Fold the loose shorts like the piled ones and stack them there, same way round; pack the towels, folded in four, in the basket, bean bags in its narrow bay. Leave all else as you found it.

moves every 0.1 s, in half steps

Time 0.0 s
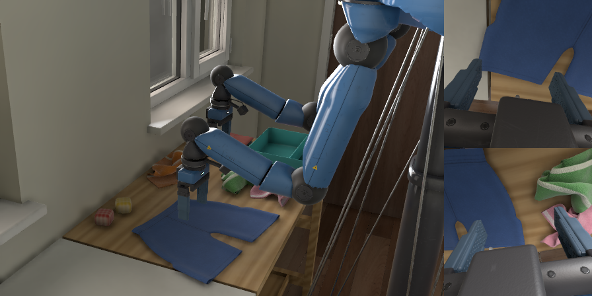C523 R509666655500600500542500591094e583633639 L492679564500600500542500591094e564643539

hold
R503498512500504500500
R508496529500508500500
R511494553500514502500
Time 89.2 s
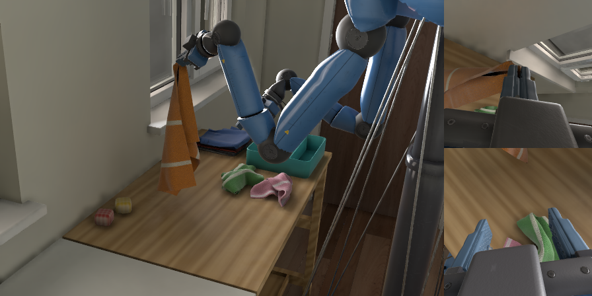C523 R531660671441571462446500584079e631643654 L478590627445548568531436570004e546631572

L500498500515484478500
L500500500515484478500
L500500500515482478500
L500498498515482478500
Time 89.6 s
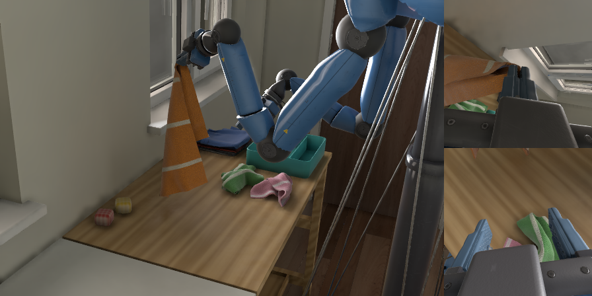C523 R531660671441571462446500584079e631643654 L477590627445550567511424565004e545631573

L502498498518484480500
L502500500518484480500
L500500500518482480500
L500498500518482480500
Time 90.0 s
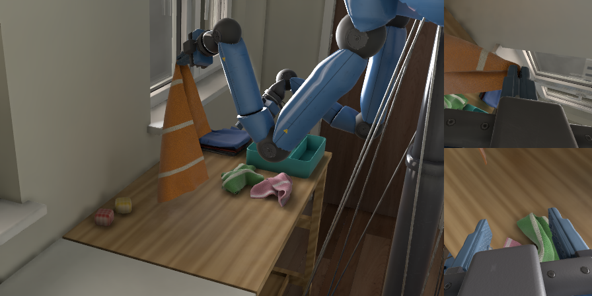C523 R531660671441571462446500584079e631643654 L477590627444550566488416553004e545631573

L502498500516482480500
L500500500516482480500
L500500500518482480500
L500498500518482480500
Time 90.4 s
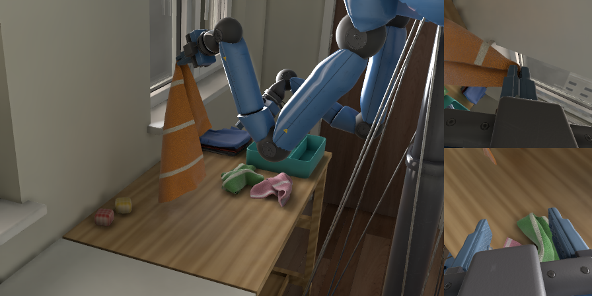C523 R531660671441571462446500584079e631643654 L477590627443550565471414541004e546631574

L500498500518482480500
L500500500518482482500
L502500500518482482500
L502498500518482480500
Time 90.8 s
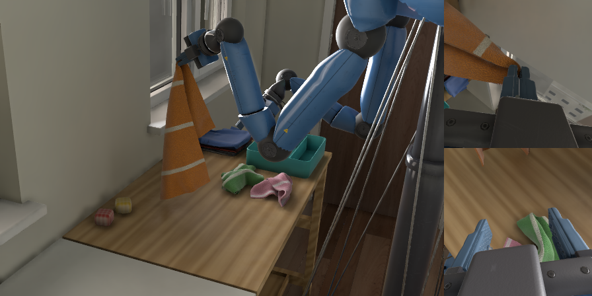C523 R531660671441571462446500584079e631643654 L477590627441550564452415522004e546631574

L500498500518482480500
L500500500518482480500
L500500500518482480500
L500498500518482480500
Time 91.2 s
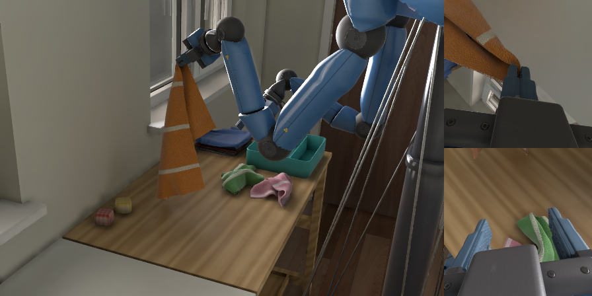C523 R531660671441571462446500584079e631643654 L477590627441551562437422504004e546631575

L500498500516484480500
L502500500516484480500
L502500500518482480500
L502500500518482480500
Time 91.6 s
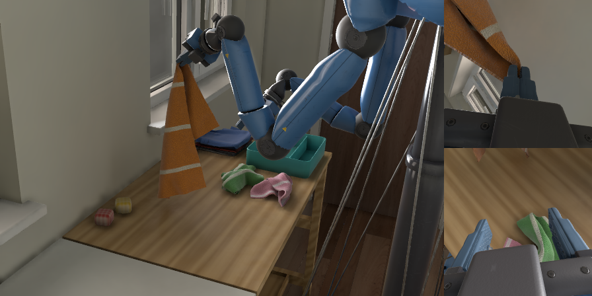C523 R531660671441571462446500584079e631643654 L477590627441552561427433486004e545630576

L500500498518482482500
L500500498514486484500
L502498500509490489500
L500498500505494493500
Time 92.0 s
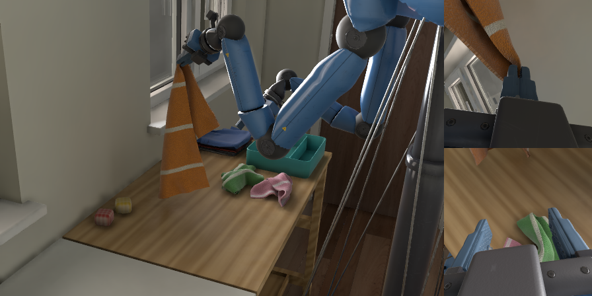C523 R531660671441571462446500584079e631643654 L478590627440553560422444472004e545630576

hold
hold
hold
hold
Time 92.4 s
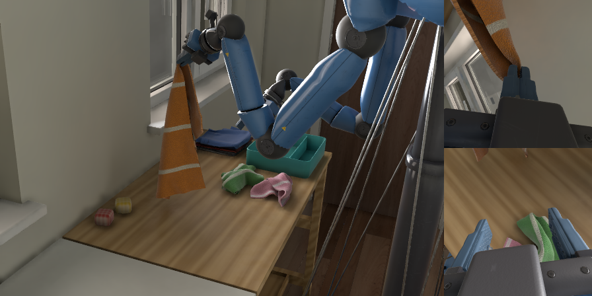C523 R531660671441571462446500584079e631643654 L477590627440553560421446470004e545630576

hold
L502498500
hold
hold
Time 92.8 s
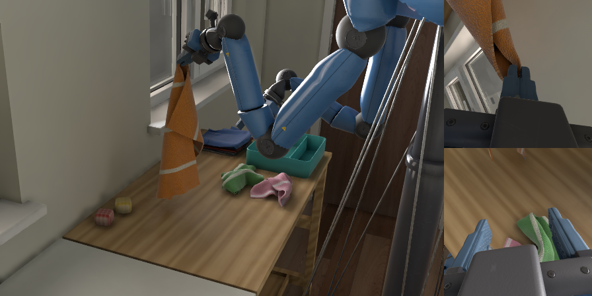C523 R531660671441571462446500584079e631643654 L478590627440553560422446470004e545630576

hold
hold
hold
hold
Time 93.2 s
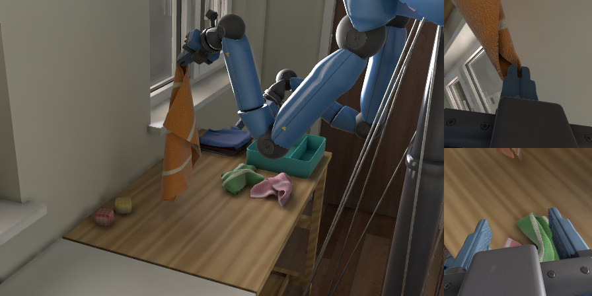C523 R531660671441571462446500584079e631643654 L478590627440553560422446470004e545630576

hold
hold
hold
hold
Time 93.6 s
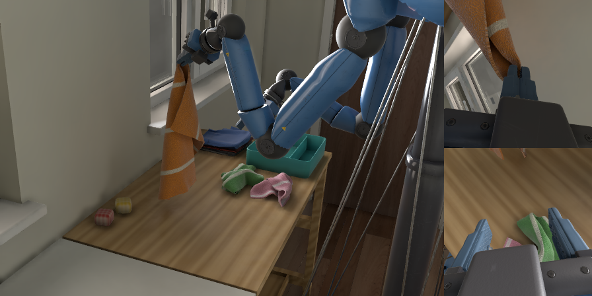C523 R531660671441571462446500584079e631643654 L478590627440553560422446470004e545630576

hold
hold
hold
hold
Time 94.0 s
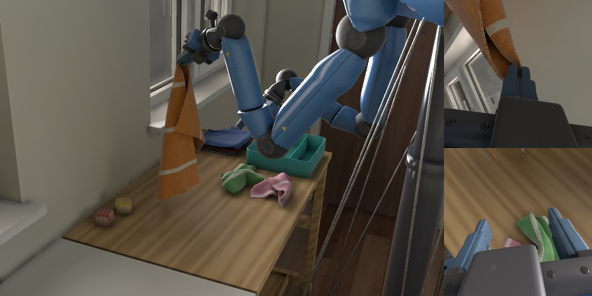C523 R531660671441571462446500584079e631643654 L478590627440553560422446470004e545630576

hold
hold
hold
hold
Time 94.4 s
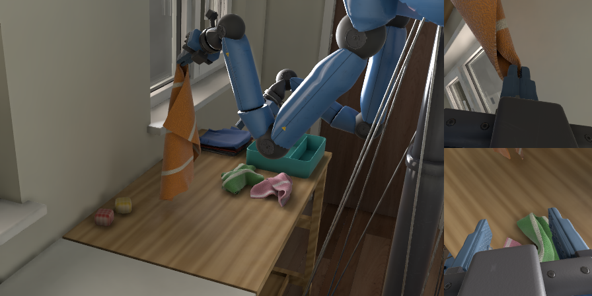C523 R531660671441571462446500584079e631643654 L478590627440553560422446470004e545630576

hold
hold
hold
hold
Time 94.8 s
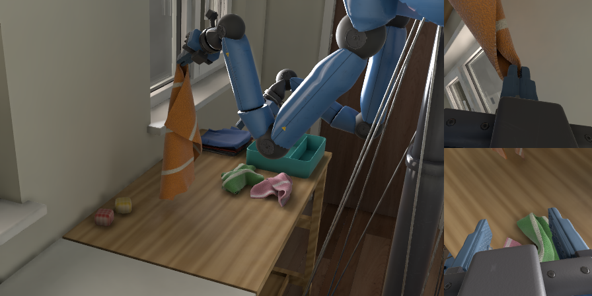C523 R531660671441571462446500584079e631643654 L478590627440553560422446470004e545630576

hold
hold
hold
hold
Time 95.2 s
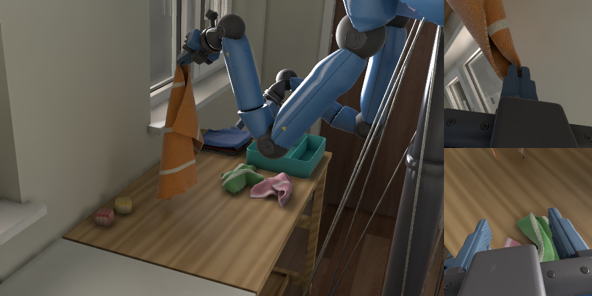C523 R531660671441571462446500584079e631643654 L478590627440553560422446470004e545630576

hold
hold
hold
hold
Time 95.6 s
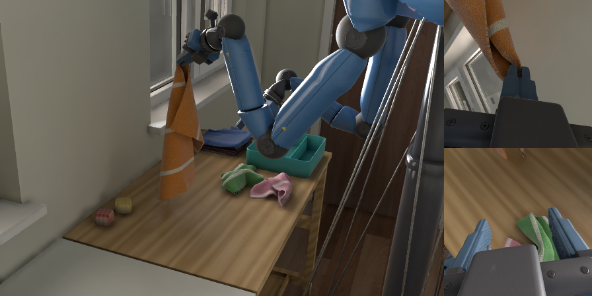C523 R531660671441571462446500584079e631643654 L478590627440553560422446470004e545630576

hold
hold
hold
hold
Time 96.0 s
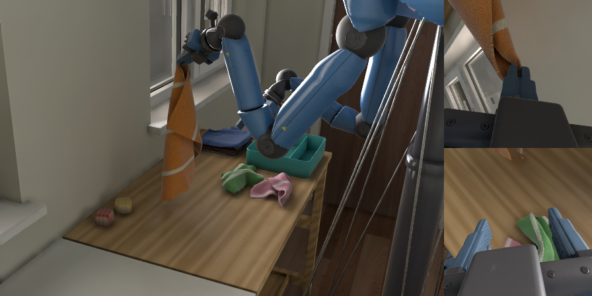C523 R531660671441571462446500584079e631643654 L478590627440553560422446470004e545630576

hold
hold
hold
hold
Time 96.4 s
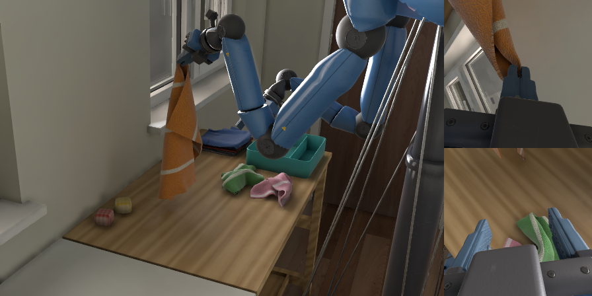C523 R531660671441571462446500584079e631643654 L478590627440553560422446470004e545630576

hold
hold
hold
hold
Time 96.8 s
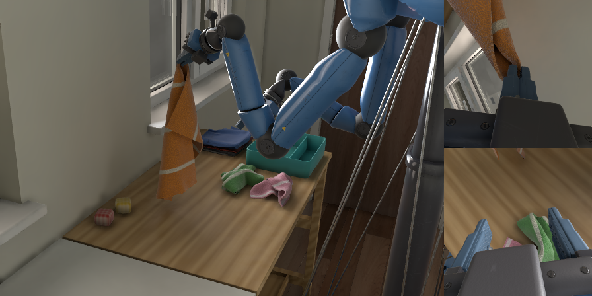C523 R531660671441571462446500584079e631643654 L478590627440553560422446470004e545630576

hold
hold
hold
hold
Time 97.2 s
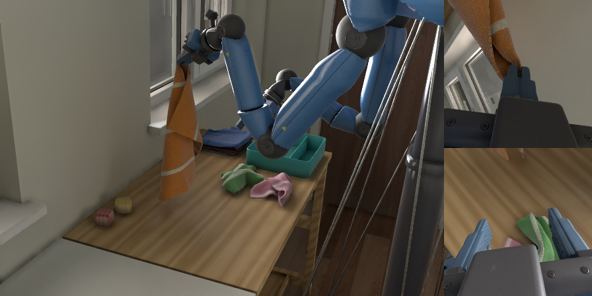C523 R531660671441571462446500584079e631643654 L478590627440553560422446470004e545630576

hold
hold
hold
hold
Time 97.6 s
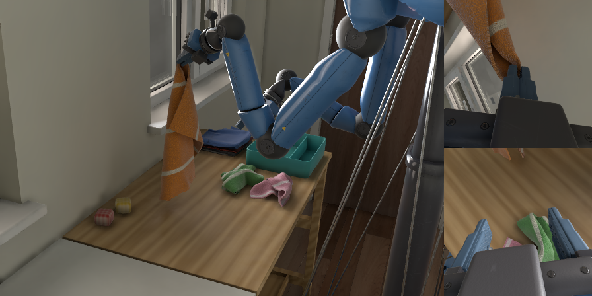C523 R531660671441571462446500584079e631643654 L478590627440553560422446470004e545630576

hold
hold
hold
hold
